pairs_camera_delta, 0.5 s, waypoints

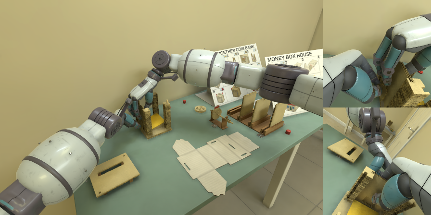R -90 33 806, -3 89 46, -87 20 -44, 0, tips 22 49 153, 30 69 154, 7 69 154. L -114 81 814, 59 40 70, 62 33 -71, 0, tips 22 -51 152, 25 -70 154, 9 -56 79. Base. Camera 517, -6 -86 -51

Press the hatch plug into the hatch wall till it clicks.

R: position x=-1 y=+9 z=+5 rotation rx=-0.3 ry=-0.1 rz=+0.4 thumb thumb_x=+5 thumb_y=+37 thumb_z=-18 index index_x=-2 index_y=-27 index_z=-13 middle middle_x=+0 middle_y=-13 middle_z=-7 | L: position x=+6 y=-2 z=+6 rotation rx=+1.2 ry=+2.8 rz=-0.7 thumb thumb_x=+6 thumb_y=-33 thumb_z=-17 index index_x=+6 index_y=+34 index_z=-18 middle middle_x=+0 middle_y=+1 middle_z=+1 | base forward=+0 left=+0 turn_left=+0.0
